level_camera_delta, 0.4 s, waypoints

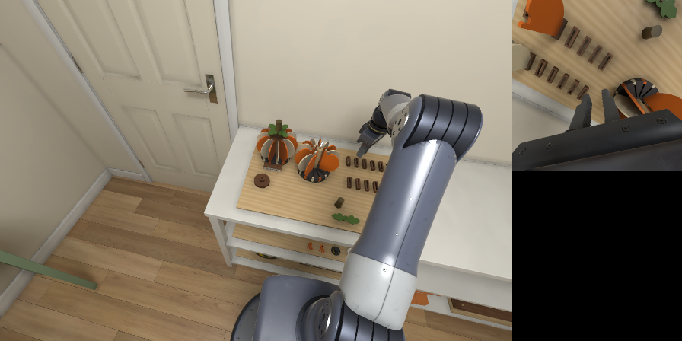R 406 607 562, -2 100 4, -78 1 -63, 20. Base. Camera 1588, 0 79 61, 100 0 0

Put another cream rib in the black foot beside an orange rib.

R609505502504560501500 B500500500
